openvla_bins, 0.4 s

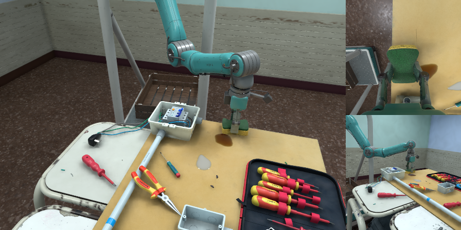R 220 35 911, 0 83 56, -15 55 -82, 47. Camera 570, 0 -83 -56

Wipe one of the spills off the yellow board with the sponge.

104 144 104 129 126 127 120
